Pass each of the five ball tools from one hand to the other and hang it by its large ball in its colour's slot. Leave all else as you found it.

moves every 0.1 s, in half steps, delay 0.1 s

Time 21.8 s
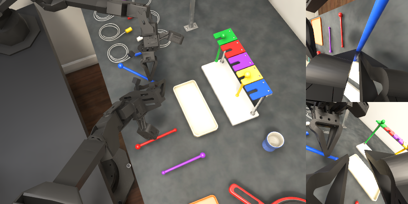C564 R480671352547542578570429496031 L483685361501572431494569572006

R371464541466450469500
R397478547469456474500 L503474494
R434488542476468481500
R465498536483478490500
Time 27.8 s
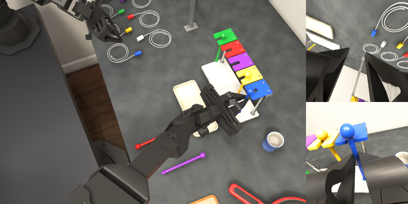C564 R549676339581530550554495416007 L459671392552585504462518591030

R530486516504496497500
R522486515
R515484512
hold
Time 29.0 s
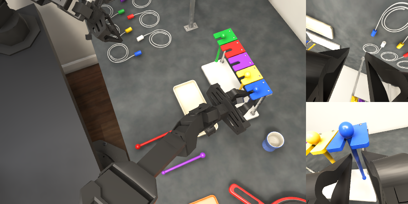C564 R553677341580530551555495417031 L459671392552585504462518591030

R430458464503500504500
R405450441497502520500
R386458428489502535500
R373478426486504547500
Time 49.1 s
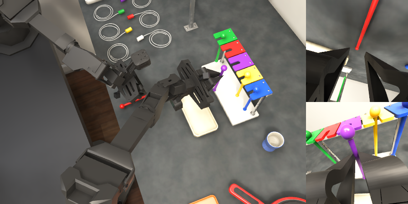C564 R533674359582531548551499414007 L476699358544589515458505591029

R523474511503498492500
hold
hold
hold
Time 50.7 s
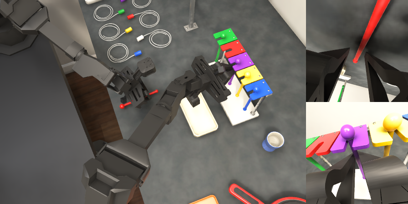C564 R544675364581528551554497416007 L479711360545588514459506591029

hold
hold
R503478506503498496512 L512480498499500496470
hold
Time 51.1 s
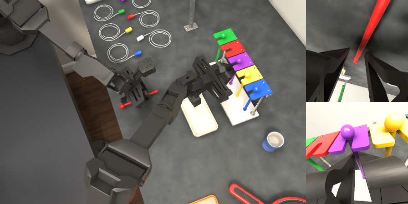C564 R544675364581528552555497416019 L479711360545588514459506591020

R503476506
hold
R499472504504500497512 L512470498497500496500
R479460493506500497500 L511428495495500493500
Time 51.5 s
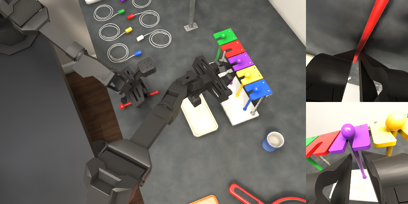C564 R544675365581528552555497417031 L480711360545588514459506591006

R452448480507498495500 L509382491489504492500
R419440471498488488500 L509352491470514498500
R391428473487474478500 L511338491449528505500
R365434480472458468500 L516354500434538511500
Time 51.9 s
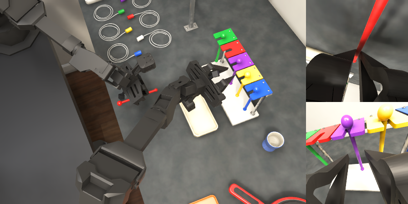C564 R535675360579529554558492419031 L478700357542591502467513594006

R349446484463448463500 L525378507425540516500
R336450486457444458500 L525412509422540522500
R330450487455442458500 L522438503422540526500
R328450487455442458500 L516444498426540526500
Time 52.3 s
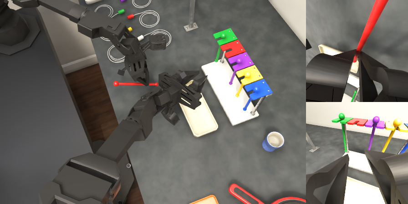C564 R511673358567530568574461445031 L481689360525588460486544589006

R330452487455442460500 L510454497432538525500
R334454488457442460500 L508446499443532519500
R338456490457444460500 L510442501456524510500
R349452500461446460500 L508452501473516504500
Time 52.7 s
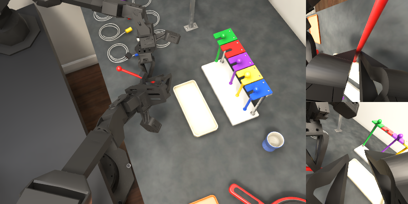C564 R484671356551538577573433485031 L482685361504573432493569573006

R360450509463446463500
R383464517466450467500
R406480524467456471500
R440484528476468481500
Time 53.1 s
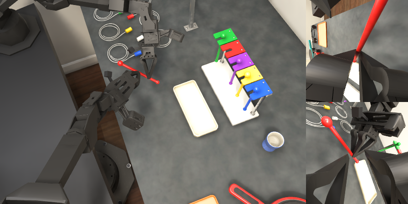C564 R464671357537549579554419525031 L483683361500569428495572569006

R468488528483478488500
R487494522493488495500
hold
hold
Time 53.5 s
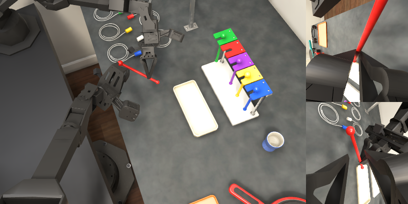C564 R459672360532554578545419538031 L483683361500569428495572569006

R503482508504500501500
hold
hold
R508490519
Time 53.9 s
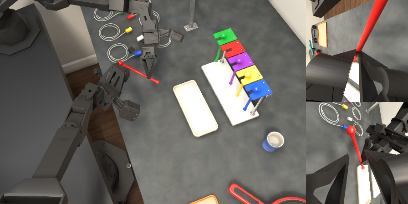C564 R460672360532554578546419538031 L483683361500569428495572569006

R512498532504498499500
R518508543
R520510547
R518508545
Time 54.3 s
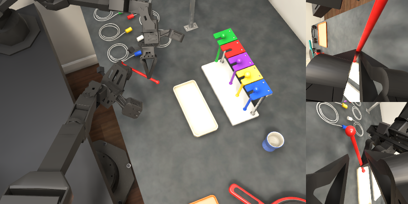C564 R462675364532554578545419538031 L483683361500569428495572569006

R515502540
R510494530
R505488521506500499469
hold
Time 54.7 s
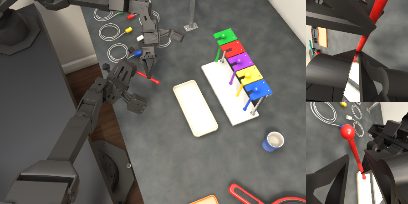C564 R463678368532554578545419538029 L483683361500569428495572569006

hold
R501478510504498499500
hold
hold
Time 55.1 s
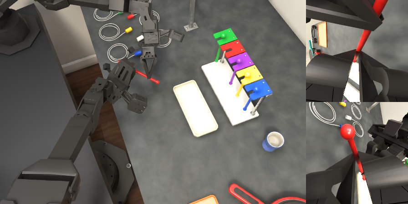C564 R464678368532554578545419538007 L483683361500569428495572569006

hold
L503478494497500496515
hold
hold
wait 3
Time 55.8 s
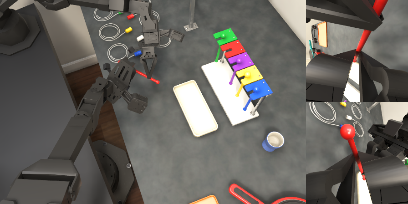C564 R464678368532554578545419538007 L483683361500569428495572569021

hold
L503478496
L505456505499498492509
L511416520504496486500
R509484505508506503500 L509388536513488480500
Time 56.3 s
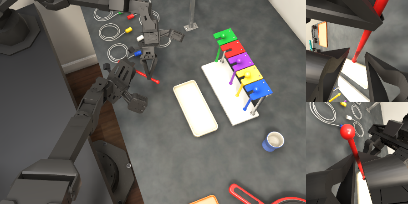C564 R464678368532554578545419538007 L483684361500569428494572569030

R525496497515516508500 L498370548522478475500
R547502492524528517500 L482372558533468468500
R574504488533540523500 L462394561543460465500
R598494493543546526500 L440416569553454463500
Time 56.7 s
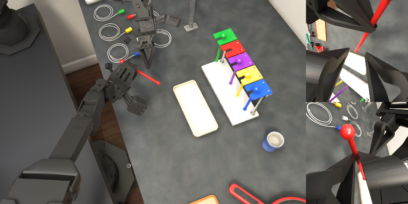C564 R467679367535551579556421526007 L482673369514578439490562578030

R615478503549552527500 L421434574562450460500
R622472508553554529500 L411454581564450458500
R624468510555556529500 L410476587562454460500
R627464515556558532500 L421484580553464465500
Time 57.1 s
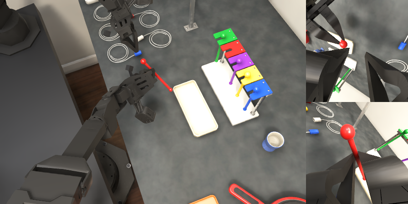C564 R484679367550539577573432487007 L470668381540589476472536589030

R629462515556558532500 L441484567540476471500
R633462516556558532500 L461478547525488477500
R635462516558560534500 L480472528514496484500
R635464516556558532500
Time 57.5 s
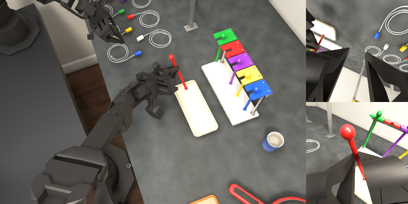C564 R504677368567530568573457447007 L460670391551586502462520590030

R631464517554556531500 L499470504
R619464518549550527500
R599466515541542522500
R575468514530528516500
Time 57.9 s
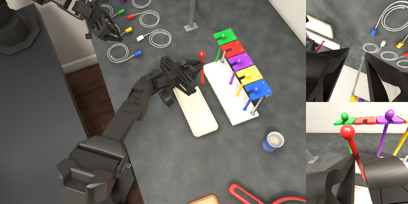C564 R523675371581527553557486419007 L459670392552585505462518591030

R550472515
R532472514510504503500
hold
R509476509506498499500
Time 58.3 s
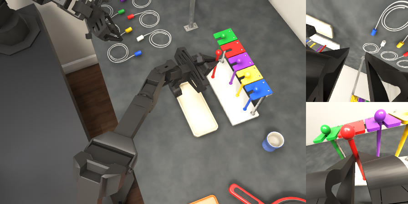C564 R531674372584528548550496414007 L459670392552585505462518591030

hold
hold
hold
R509472507
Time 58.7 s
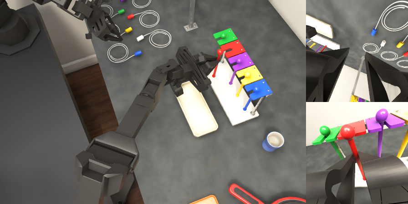C564 R532674372583528548551496414007 L459670392552585505462518591030

R515470510504498497500
R521470511
R525470511504498499500
R525472509504498499500
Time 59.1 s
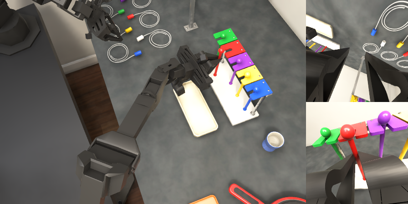C564 R534674373583527549552496415007 L459670392552585505462518591030

R523474511504496499500
R525474511
R528476514504496497500
R528478514
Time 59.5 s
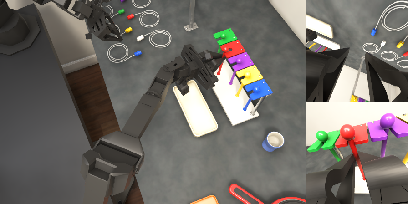C564 R537674374582528550553496416007 L459670392552585505462518591030

R526480514
R517480510506498499500
R509476509
hold
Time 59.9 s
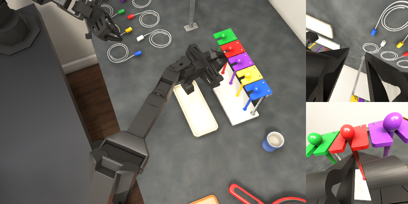C564 R540675375581528551554496416007 L459670392552585505462518591030

hold
R503474504504500497512
hold
hold
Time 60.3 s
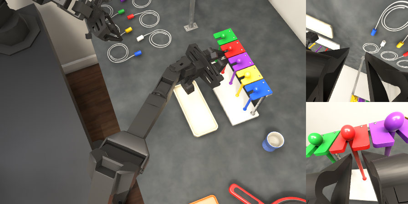C564 R540675376581528551554496416019 L459670392552585505462518591030

hold
R500468502504500497512
R481454493506500497500
R458440482508498497500
